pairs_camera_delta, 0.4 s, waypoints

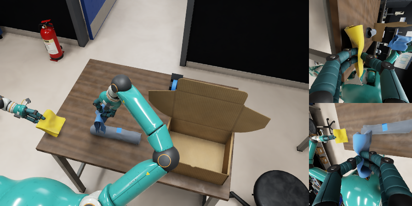R -223 36 1061, -45 43 78, 85 48 23, 0, tips 0 -5 142, 12 8 145, -12 9 145. L -598 85 1329, 91 38 16, 34 -50 -79, 1, tips 0 8 143, 12 -10 145, -12 -10 145. Base. Camera 1184, 1 -60 -80

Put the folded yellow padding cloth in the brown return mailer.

R: position x=+0 y=+0 z=+0 thumb thumb_x=+0 thumb_y=+16 thumb_z=-9 index index_x=+0 index_y=-15 index_z=-8 middle middle_x=+0 middle_y=-16 middle_z=-8 | L: position x=+43 y=-41 z=-96 rotation rx=+5.0 ry=-23.7 rz=+13.3 grip=-1 thumb thumb_x=+0 thumb_y=-20 thumb_z=-11 index index_x=+0 index_y=+17 index_z=-8 middle middle_x=+0 middle_y=+17 middle_z=-8 | base forward=+0 left=+0 turn_left=+0.0
